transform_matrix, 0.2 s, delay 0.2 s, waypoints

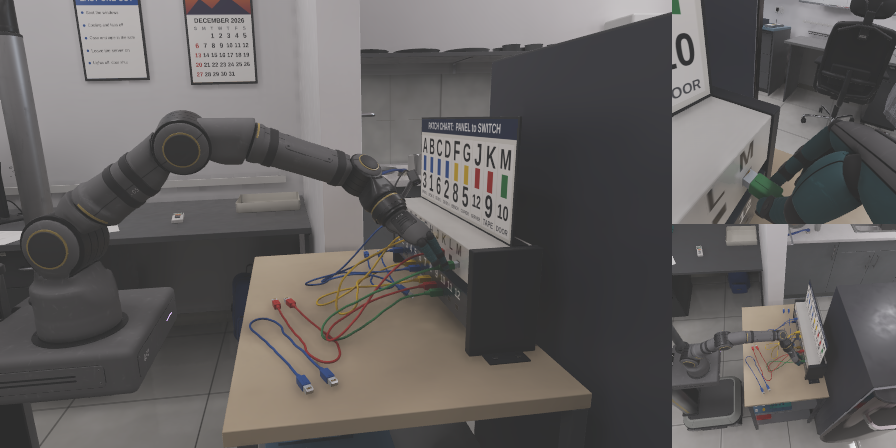R 691 -65 144, 59 1 -81, 1 -100 0, 6, tips 13 24 105, 13 49 106, 5 36 63. Base. Camera 433 -774 394, 10 97 -23, 99 -11 -3
matrix: 0.807 0.009 0.591 0.691 0.004 -1.000 0.009 -0.065 0.591 -0.004 -0.807 0.144; gripper: 0.006; thumb: 0.013 0.024 0.105; index: 0.013 0.049 0.106; middle: 0.005 0.036 0.063
base: 0.000 0.000 0.000

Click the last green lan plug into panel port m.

matrix: 0.806 0.004 0.592 0.698 -0.037 -0.998 0.058 -0.063 0.591 -0.069 -0.804 0.145; gripper: 0.000; thumb: 0.018 0.064 0.083; index: 0.022 0.015 0.082; middle: 0.005 0.036 0.058
base: 0.000 0.000 0.001
